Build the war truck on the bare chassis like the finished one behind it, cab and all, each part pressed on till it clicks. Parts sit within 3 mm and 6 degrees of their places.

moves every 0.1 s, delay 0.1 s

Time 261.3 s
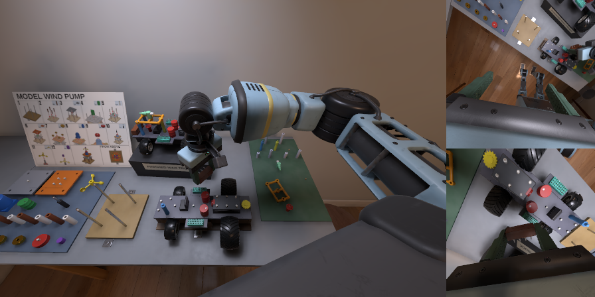C545 R481601319500600500441500419055e559547324 L424519270499600500594501535110e377502221 E480545

R451494476500477501500
R454495477500478501500
R462501481500481501500
R471510486500484500500
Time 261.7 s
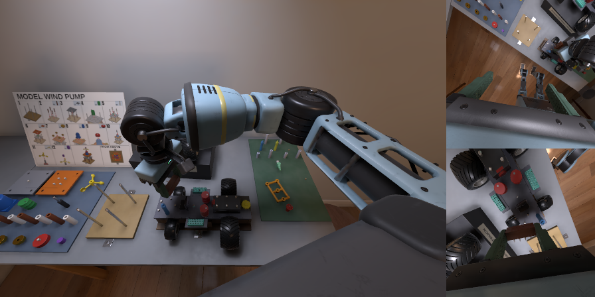C545 R460598308500600500473500404055e537545320 L424520270499600500594501535110e377502221 E480545

R482522491500485500500
R490529495500485501500
R496527498500489501500
R499518499500494500500
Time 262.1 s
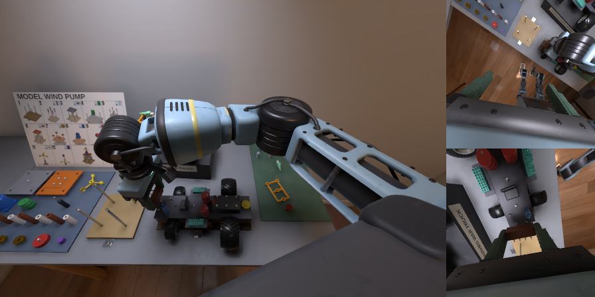C545 R451607303500600499497499400055e528550316 L424520270499600500594501535110e377502221 E480545

R500509500
R500503500
hold
hold
